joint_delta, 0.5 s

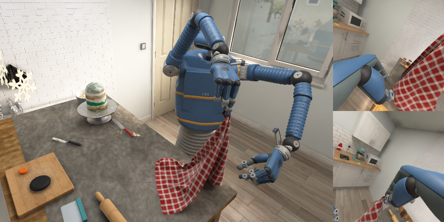R joints 162 -20 11 86 -22 -17 44, 825 -6 504, 38 0 -93, 93 0 38, 0, tips 27 62 199, 30 86 201, 11 72 101, -19 69 90. L joints 111 32 27 80 62 -32 -64, 822 149 139, -9 -86 -50, -100 9 1, 19, tips 27 -43 198, 28 -107 199, 11 -69 120, -18 -65 107. Torso joints 327. Camera 1649 -242 960, -86 -3 -50, -6 100 5

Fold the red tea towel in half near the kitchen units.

Rt502530489i504473489m500500500r500500500 L500500500500500500500501t500500500i500500500m500500500r500500500
